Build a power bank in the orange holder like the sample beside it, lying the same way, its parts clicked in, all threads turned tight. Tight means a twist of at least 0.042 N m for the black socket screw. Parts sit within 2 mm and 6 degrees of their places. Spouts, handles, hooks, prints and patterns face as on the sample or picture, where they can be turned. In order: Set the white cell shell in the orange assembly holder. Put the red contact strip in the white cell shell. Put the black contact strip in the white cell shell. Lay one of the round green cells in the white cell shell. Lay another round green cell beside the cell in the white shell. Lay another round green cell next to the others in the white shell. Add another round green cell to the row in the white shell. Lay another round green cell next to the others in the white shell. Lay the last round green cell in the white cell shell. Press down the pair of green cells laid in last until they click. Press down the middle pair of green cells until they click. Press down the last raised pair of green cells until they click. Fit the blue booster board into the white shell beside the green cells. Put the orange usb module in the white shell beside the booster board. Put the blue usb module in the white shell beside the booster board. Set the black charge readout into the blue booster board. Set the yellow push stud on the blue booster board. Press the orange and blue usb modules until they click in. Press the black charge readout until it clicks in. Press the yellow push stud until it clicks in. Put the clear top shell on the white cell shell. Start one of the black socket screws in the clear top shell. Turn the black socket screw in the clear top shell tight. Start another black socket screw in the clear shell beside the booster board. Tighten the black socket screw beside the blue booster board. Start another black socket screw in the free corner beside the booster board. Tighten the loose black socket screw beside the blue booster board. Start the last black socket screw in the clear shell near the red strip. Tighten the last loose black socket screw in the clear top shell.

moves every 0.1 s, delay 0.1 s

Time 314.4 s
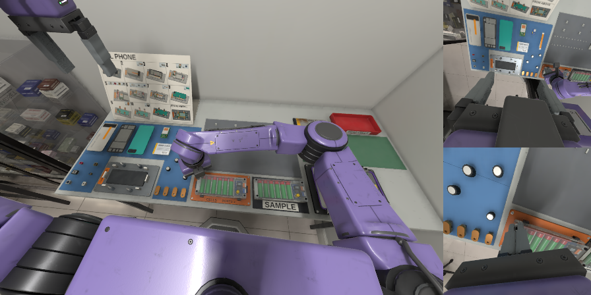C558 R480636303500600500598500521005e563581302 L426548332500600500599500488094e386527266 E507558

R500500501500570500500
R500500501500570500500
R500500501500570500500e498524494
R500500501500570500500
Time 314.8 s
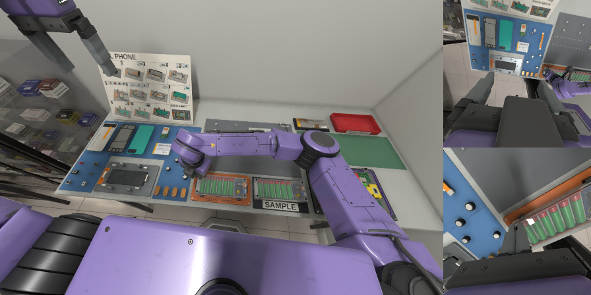C558 R480636303500600500579500438005e563589301 L426548332500600500599500488094e387527266 E507558

R500500501500568500500
R500500501500562500500
R500500501500552500500
R500500500500534500500
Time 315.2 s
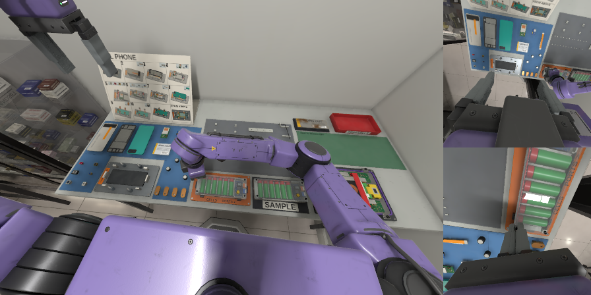C558 R480636303500600500508500400005e562597298 L426548332500600500599500488094e386527266 E507558

hold
hold
R500500500
hold
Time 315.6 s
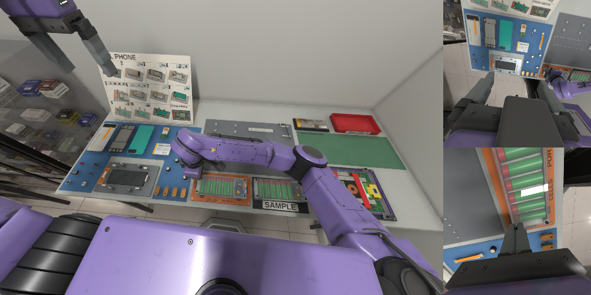C558 R479636303500600500487500401005e562598297 L426548332500600500599500488094e386527266 E507558

R500500500500497500510
R500500500500485500507
R500500500500470500500
R501499500500452500500
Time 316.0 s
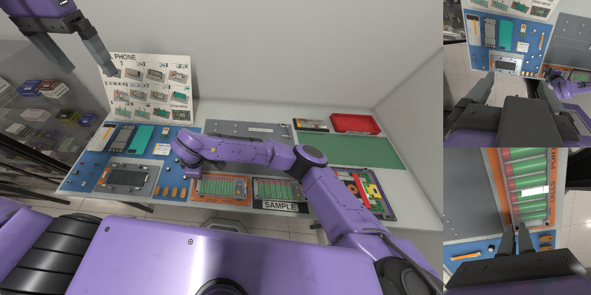C558 R479636303500600500503500400012e562596298 L426548332500600500599500488094e386527265 E507558

R501500500500440500500
R500499500500433500500
R500500500500431500500
R500500500500431500500
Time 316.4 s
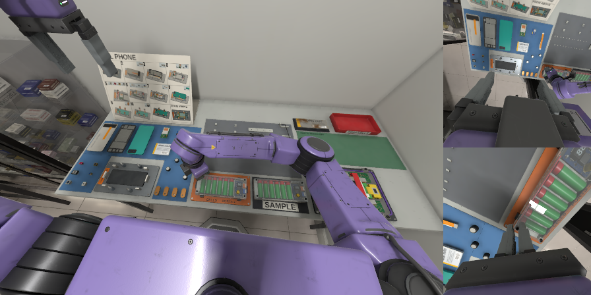C558 R479636303500600500574500432012e563589300 L426548332500600500599500488094e386527265 E507558

R500500500500431500500
R500499500500431500500
R500499500500430500500
R500500500500430500500e501484502
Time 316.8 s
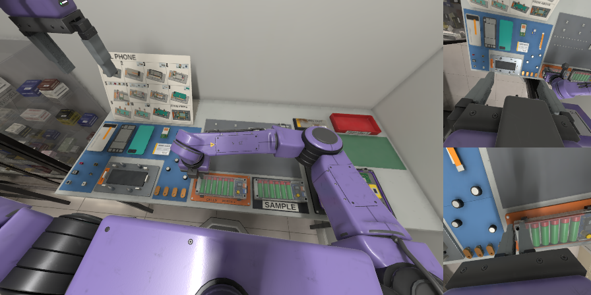C558 R479636303500600500599500513012e563580302 L426548332500600500599500488094e386527266 E507558

R500500500499431500500
R501500500499431500500
R501499500500431500500
R500500500500430500500
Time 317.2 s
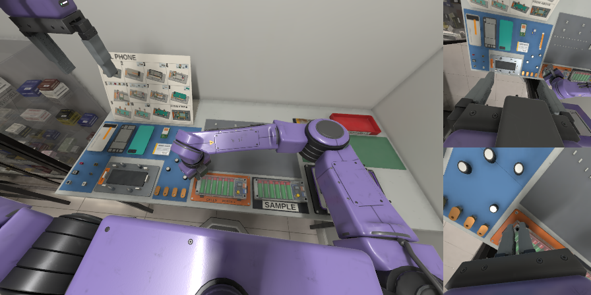C558 R480636303500600500554500584012e563574302 L426549332500600500599500488094e386527265 E507558

R500499500500430500500
R500500500500430500500
R500500500500431500500
R500500500499431500500
